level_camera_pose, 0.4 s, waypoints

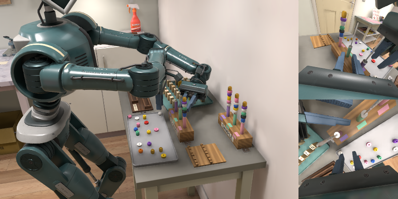R 9 602 1087, 0 100 -1, -20 -1 -98, 26. L 106 599 1051, -47 34 -81, -86 0 50, 22. Base. Camera 1478, -3 47 88, 100 6 0
R502650522500600499480499402026 L527650513453534419414500550022 B500500500

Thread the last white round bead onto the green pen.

R502657531500600500491500400026 L526650513452534419414500551022
